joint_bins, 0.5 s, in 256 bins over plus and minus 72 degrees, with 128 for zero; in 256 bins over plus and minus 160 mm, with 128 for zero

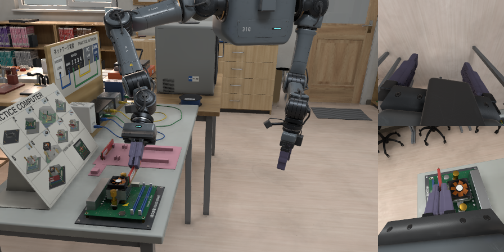R joints 13 81 -49 96 -3 -29 -82, 518 -583 907, 73 -27 -63, -35 -93 0, 5. L joints 1 -7 -28 90 -6 -91 84, 390 -18 779, 1 -12 -99, 77 -63 9, 94. Torso joints 478. Base. Camera 1375 -647 1360, -90 24 -37, 25 97 1

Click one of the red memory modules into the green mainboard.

136 113 121 111 131 132 119 0 128 128 128 128 128 128 128 255 128 128 128 128
